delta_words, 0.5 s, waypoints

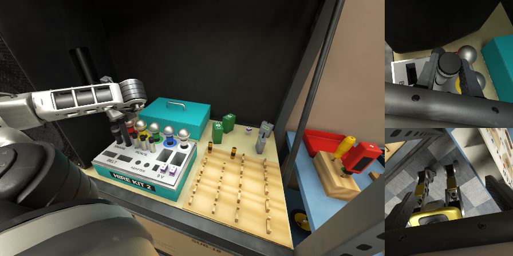R 276 177 -17, 0 100 0, 73 0 -68, 110. L -277 288 482, -57 64 51, 67 0 75, 33. Base. Head 43 35. Camera 1343, 0 58 81, 100 0 0

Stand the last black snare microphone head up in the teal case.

R right 0 L down 50 near 1 tipaway 0 close 33 B500500500
